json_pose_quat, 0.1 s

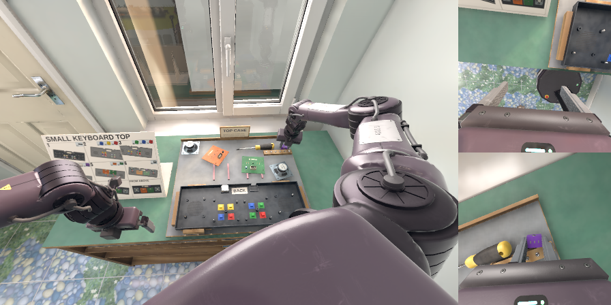R 462 -622 36, 14 -15 -98, -73 -69 0, 29. L 404 123 174, 0 0 -100, -50 -86 0, 110. Base. Head -33 51. Camera 119 -44 734, 52 -34 -78, -55 -84 0
{"right": {"position": [0.462, -0.622, 0.036], "rotation": [0.043, 0.914, -0.393, 0.096], "gripper": 0.029}, "left": {"position": [0.404, 0.123, 0.174], "rotation": [0.000, 0.966, -0.260, -0.001], "gripper": 0.110}, "base": [0.000, 0.000, 0.000], "head": [-0.580, 0.891]}

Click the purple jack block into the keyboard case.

{"right": {"position": [0.460, -0.616, 0.057], "rotation": [0.043, 0.914, -0.391, 0.096], "gripper": 0.000}}
